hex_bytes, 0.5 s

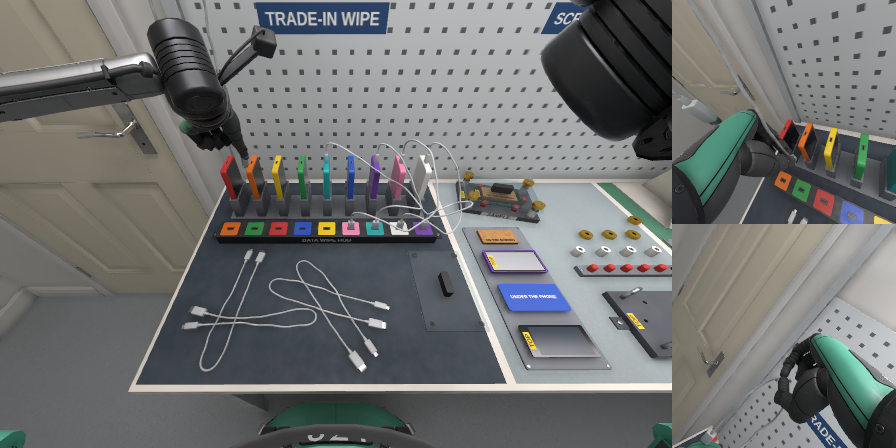R -204 -23 417, -38 82 43, -53 -57 62, 0, tips 17 38 107, 20 52 108, 6 45 64, -10 42 58, -22 41 52. L -182 252 417, 15 95 26, 70 8 -71, 0, tips 15 -38 126, 16 -53 126, 6 -43 74, -10 -40 66, -22 -39 60. Base. Head 0 43. Camera 490, 0 74 67, 100 0 0

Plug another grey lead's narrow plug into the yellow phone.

800800800800800800FFC800800800800800800800800800800800800800800800800800800800800800FFF8047A57E18158667DE8007FF7C98028027B78128017CA800800800800800
